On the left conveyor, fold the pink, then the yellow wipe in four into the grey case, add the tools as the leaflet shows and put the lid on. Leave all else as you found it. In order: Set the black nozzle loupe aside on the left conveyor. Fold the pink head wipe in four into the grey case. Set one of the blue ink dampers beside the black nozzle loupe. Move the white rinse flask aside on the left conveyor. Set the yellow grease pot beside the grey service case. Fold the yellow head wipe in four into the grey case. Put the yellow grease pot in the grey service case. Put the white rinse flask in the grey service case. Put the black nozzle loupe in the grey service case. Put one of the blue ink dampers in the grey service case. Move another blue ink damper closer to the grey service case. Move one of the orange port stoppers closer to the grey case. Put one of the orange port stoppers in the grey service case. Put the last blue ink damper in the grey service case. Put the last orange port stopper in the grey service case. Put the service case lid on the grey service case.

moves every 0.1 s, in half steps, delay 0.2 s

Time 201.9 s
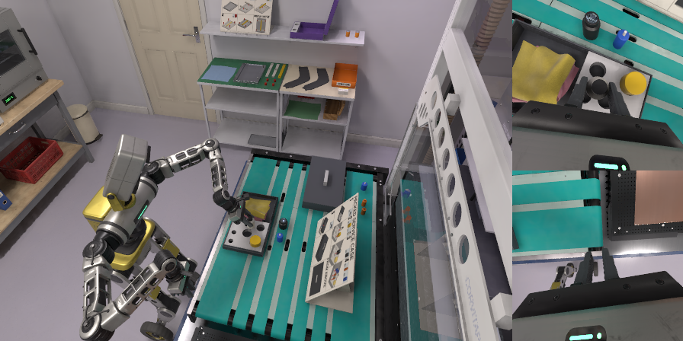C546 R431802377525597493490495401018e366773336 L486826474559581495491500400037e436771546

L529502498e504498491
L521504498e502500495
L512510499e502502495
L504512500
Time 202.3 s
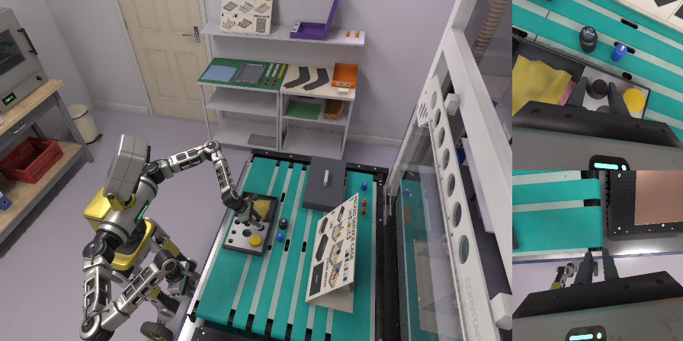C546 R431802377525597493490495401018e366773336 L495826473558581495491500400037e438772543

L500516500
L498524499
L498528499
L500526500
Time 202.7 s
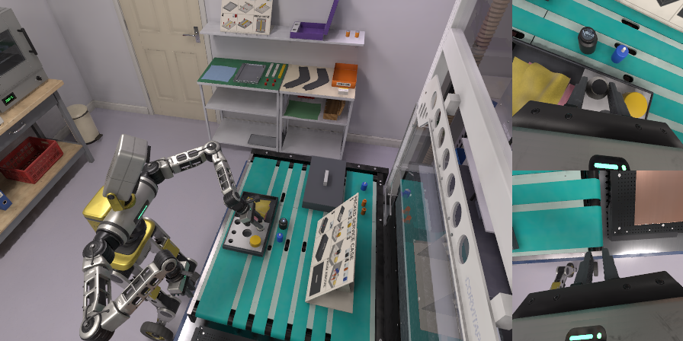C546 R431802377525597493490495401018e366773336 L496829473559581495491500400037e438773542

L500520500
L500512500500500500515
L500506500500500500511
L500504500
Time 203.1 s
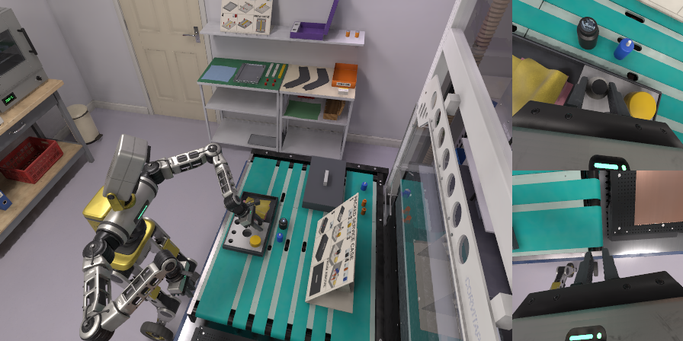C546 R431802377525597493490495401018e366773336 L496834473559581495491500400037e438775542

hold
hold
hold
hold
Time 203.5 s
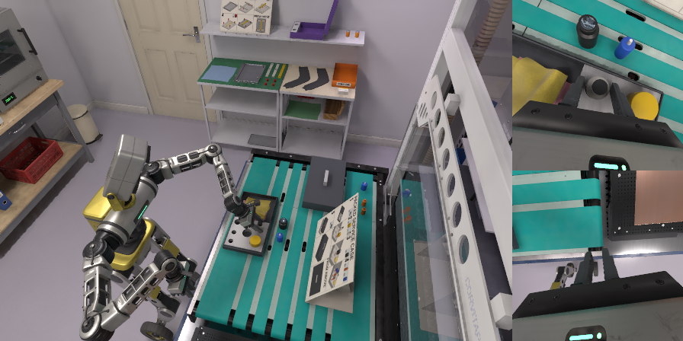C546 R431802377525597493490495401018e366773336 L496835473559581495491500400048e439776542

hold
L500454500499500502520
L505412502500500504500
L529410509502500510500
L558436517502500514500
L584466523501500518500
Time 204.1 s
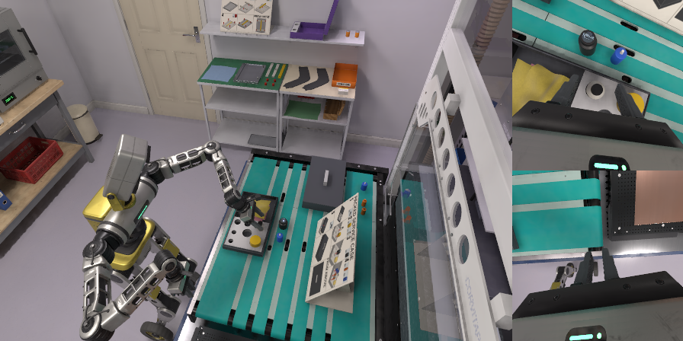C546 R431802377525597493490495401018e366773336 L497824474557582495491500400068e438772542

L594494525502500519500
L589522523503500517500
L575538519502500514500
L544530514
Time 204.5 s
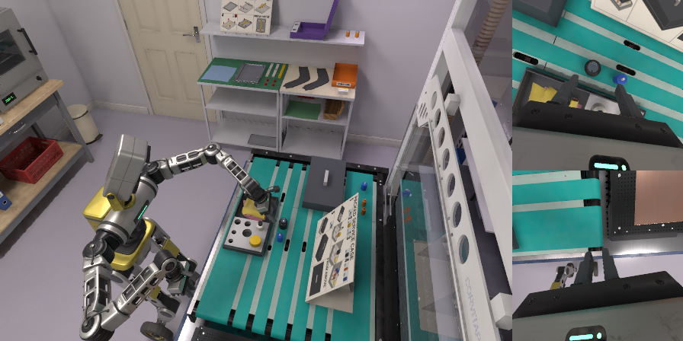C546 R431802377525597493490495401018e366773336 L515818478545589496491500400068e440769535

L515512505499500502500
hold
hold
hold
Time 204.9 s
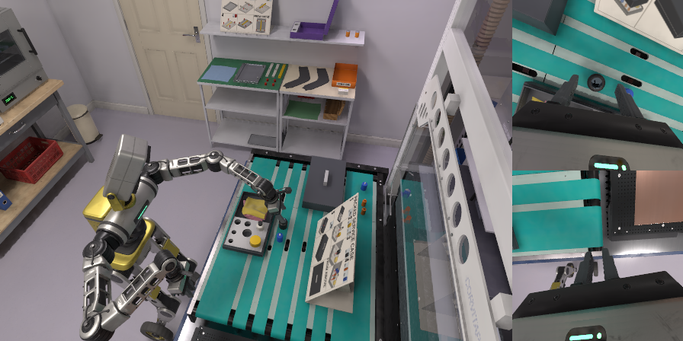C546 R431802377525597493490495401018e366773336 L523823481540592496491500400068e443773526

hold
L504532500
L508560497
L506566496
L503552499
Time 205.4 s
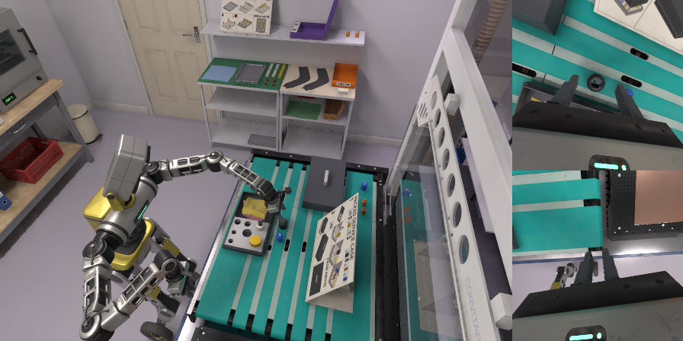C546 R431802377525597493490495401018e366773336 L523825481540591496491500400068e443774525

L500532500
L500516500500500500471
L500506500
L500504500
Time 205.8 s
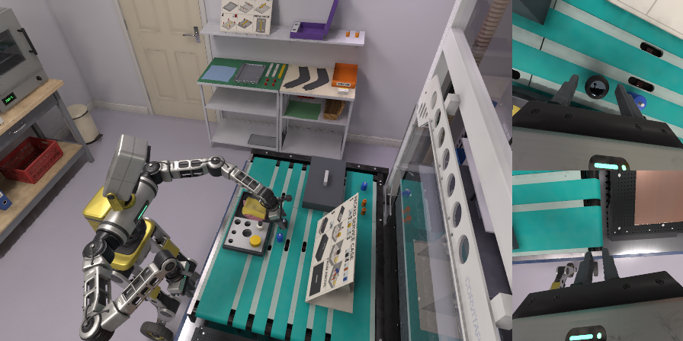C546 R431802377525597493490495401018e366773336 L524837480540591496491500400068e443779524

hold
hold
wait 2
L500454500
L498408499
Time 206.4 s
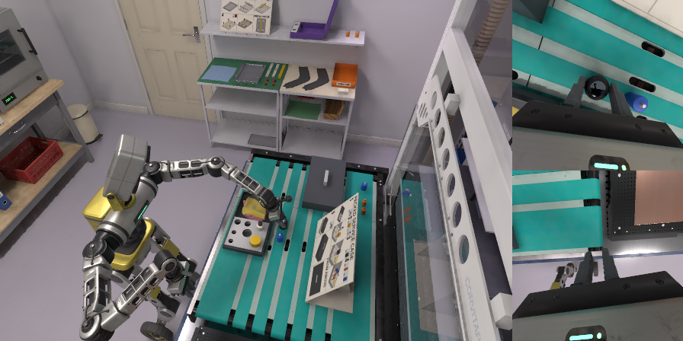C546 R431802377525597493490495401018e366773336 L524837480540591496491500400043e443780524

L493382497e495440506
L476394494e492440512
L445428486e489456534
L411466477
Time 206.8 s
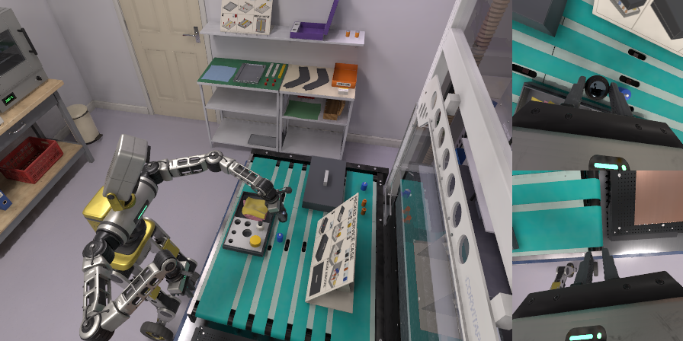C546 R431802377524597493490495401018e366773336 L523819480541591496491500400043e443772525

L396488473
L391496470
L389500469
L391504470
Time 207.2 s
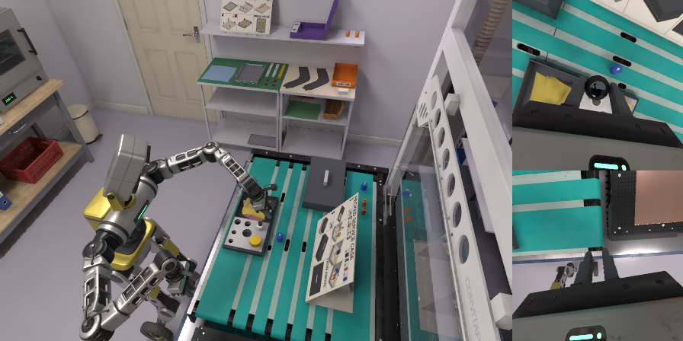C546 R431802377524597493490495401018e366773336 L504811475541591496491500400043e440765534

L396510473
L404520474e496490505
L436538482e501502498
L467552490
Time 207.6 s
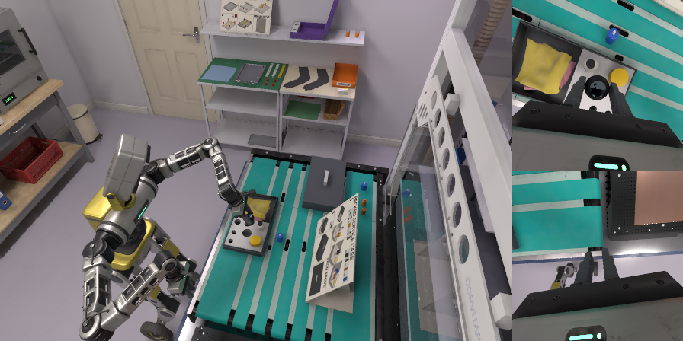C546 R431802377524597493490495401018e366773336 L481813469541591496491500400043e438763539

L489540495
L496516498
hold
R500500500
